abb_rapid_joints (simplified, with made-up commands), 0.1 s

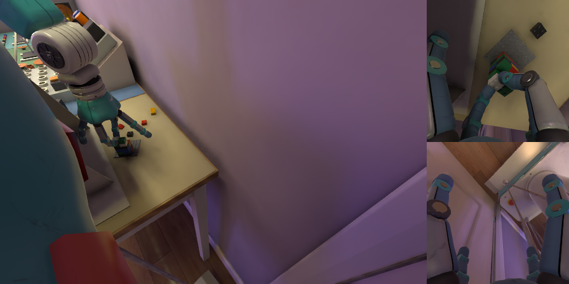R joints 11 39 -86 97 -164 60 172, 122 -222 671, -1 0 -100, 0 100 0, 126, tips 0 -73 123, 72 0 123, 0 72 123, -72 0 123. L joints 25 96 -86 123 50 -37 -71, 178 475 866, 0 0 -100, 59 81 0, 9, tips 0 10 122, 76 0 121, 0 -13 122, -83 0 119. Torso joints 591. Base. Head 47 45. Camera 131 59 1187, 48 52 -71, 73 -68 0
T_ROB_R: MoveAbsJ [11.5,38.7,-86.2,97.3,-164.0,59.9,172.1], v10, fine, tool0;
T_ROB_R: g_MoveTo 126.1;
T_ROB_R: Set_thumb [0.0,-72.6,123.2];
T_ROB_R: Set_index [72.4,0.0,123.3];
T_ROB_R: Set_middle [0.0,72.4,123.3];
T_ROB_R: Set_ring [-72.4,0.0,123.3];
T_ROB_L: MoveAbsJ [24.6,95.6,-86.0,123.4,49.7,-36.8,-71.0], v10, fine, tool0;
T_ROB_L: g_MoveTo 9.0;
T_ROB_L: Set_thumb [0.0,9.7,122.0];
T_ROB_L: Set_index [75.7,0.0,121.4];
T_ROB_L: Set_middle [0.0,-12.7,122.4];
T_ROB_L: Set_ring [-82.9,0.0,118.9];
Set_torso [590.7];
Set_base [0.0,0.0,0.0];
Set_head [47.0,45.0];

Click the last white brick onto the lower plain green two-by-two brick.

T_ROB_R: Set_ring [-72.3,0.0,123.3];
T_ROB_L: MoveAbsJ [24.5,95.5,-86.0,123.3,49.7,-36.8,-71.0], v10, fine, tool0;
T_ROB_L: g_MoveTo 0.0;
T_ROB_L: Set_thumb [0.0,-13.8,104.4];
T_ROB_L: Set_index [75.8,0.0,121.3];
T_ROB_L: Set_middle [0.0,20.7,95.1];
T_ROB_L: Set_ring [-85.3,0.0,117.0];
Set_base [0.2,0.0,0.0];
Set_head [46.9,44.9];
